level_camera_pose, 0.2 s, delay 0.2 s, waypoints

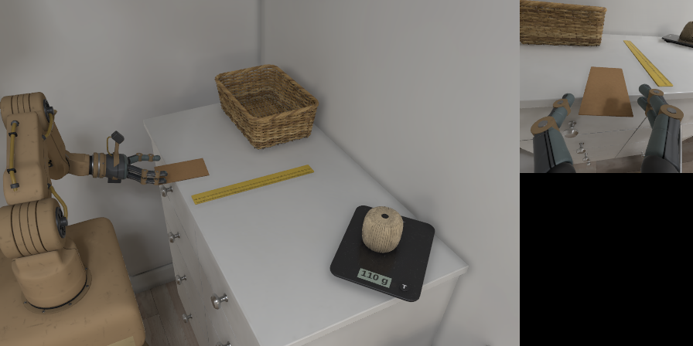R -252 667 898, 92 26 29, 32 -11 -94, 85, tips 0 -50 122, 10 49 124, -10 49 123. Camera 691, 0 61 80, 100 0 0
R437667474592526529532489406085t500500500i500500500m500500500

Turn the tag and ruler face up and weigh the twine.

R437670474592526529533489406085
